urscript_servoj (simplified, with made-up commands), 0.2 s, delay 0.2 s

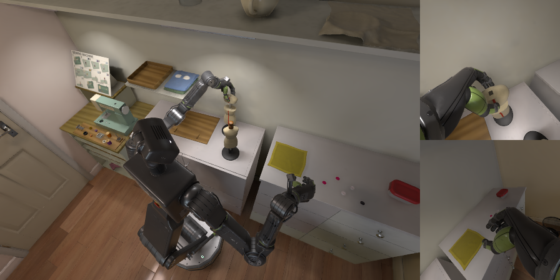R joints 5 48 49 130 53 -94 78, 404 -461 338, 70 42 -58, 51 -86 -1, 27, tips 15 26 124, 21 68 126, 4 68 125, -12 68 121, -28 71 110. L joints 75 13 -29 70 36 -92 45, 667 113 328, 6 -37 -93, -98 -19 1, 41, tips 15 -16 124, 24 -71 125, 6 -73 125, -10 -43 56, -22 -41 51. Torso joints 473. Base. Camera -101 -452 1147, 42 44 -80, 65 -76 -7
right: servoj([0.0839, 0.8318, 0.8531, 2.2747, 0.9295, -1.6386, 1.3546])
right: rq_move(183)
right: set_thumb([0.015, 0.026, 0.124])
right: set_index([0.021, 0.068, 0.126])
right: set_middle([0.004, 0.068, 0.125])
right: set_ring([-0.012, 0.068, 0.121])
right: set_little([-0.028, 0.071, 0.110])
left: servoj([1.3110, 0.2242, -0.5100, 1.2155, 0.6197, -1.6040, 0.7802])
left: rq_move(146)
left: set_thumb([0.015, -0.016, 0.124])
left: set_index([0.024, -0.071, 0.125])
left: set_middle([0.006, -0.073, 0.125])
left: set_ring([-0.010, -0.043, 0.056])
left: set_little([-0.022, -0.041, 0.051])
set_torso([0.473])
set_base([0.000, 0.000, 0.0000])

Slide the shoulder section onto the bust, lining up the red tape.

right: set_index([0.021, 0.069, 0.126])
left: servoj([1.2875, 0.2287, -0.5114, 1.2316, 0.6148, -1.5935, 0.7841])
left: rq_move(185)
left: set_thumb([0.016, -0.039, 0.119])
left: set_index([0.023, -0.060, 0.123])
left: set_middle([0.006, -0.061, 0.121])
left: set_little([-0.021, -0.041, 0.051])
set_base([0.000, 0.000, 0.0002])
